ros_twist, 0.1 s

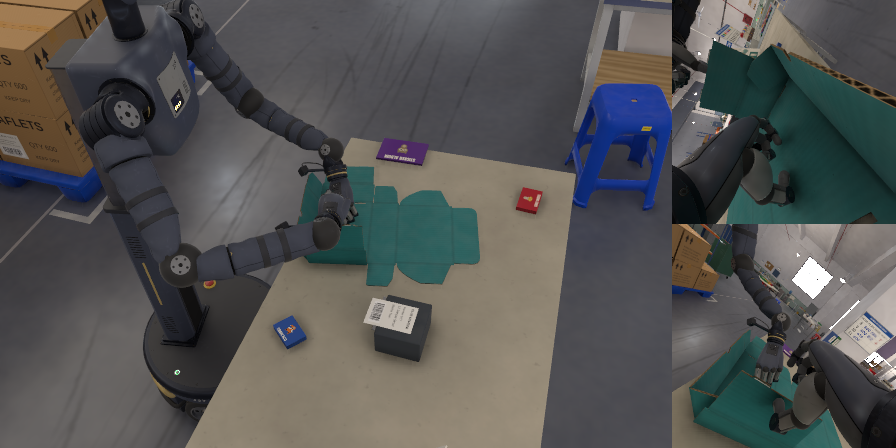R 489 -109 158, -1 43 -90, -3 90 43, 33, tips 14 14 109, 15 80 110, 6 43 74, -10 40 66, -22 39 60. L 508 21 1, 39 -13 -91, 4 99 -13, 24, tips 11 -20 106, 17 -75 108, 6 -43 74, -10 -40 66, -22 -39 60. Base. Camera 734 -1204 1264, -15 69 -71, 99 14 -7

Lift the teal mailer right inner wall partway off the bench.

right_twist: {linear: {x: 0.001, y: -0.051, z: 0.033}, angular: {x: 0.00, y: 0.00, z: 0.00}}
right_gripper: {position: 0.033}
right_thumb: {thumb_x: 0.000, thumb_y: 0.000, thumb_z: 0.000}
right_index: {index_x: 0.000, index_y: 0.000, index_z: 0.000}
right_middle: {middle_x: 0.000, middle_y: 0.000, middle_z: 0.000}
right_ring: {ring_x: 0.000, ring_y: 0.000, ring_z: 0.000}
right_little: {little_x: 0.000, little_y: 0.000, little_z: 0.000}
left_twist: {linear: {x: 0.000, y: 0.000, z: 0.000}, angular: {x: 0.00, y: 0.00, z: 0.00}}
left_gripper: {position: 0.033}
left_thumb: {thumb_x: 0.000, thumb_y: 0.000, thumb_z: 0.000}
left_index: {index_x: 0.000, index_y: 0.000, index_z: 0.000}
left_middle: {middle_x: 0.000, middle_y: 0.000, middle_z: 0.000}
left_ring: {ring_x: 0.000, ring_y: 0.000, ring_z: 0.000}
left_little: {little_x: 0.000, little_y: 0.000, little_z: 0.000}
cmd_vel: {linear: {x: 0.000, y: 0.000}, angular: {z: 0.00}}
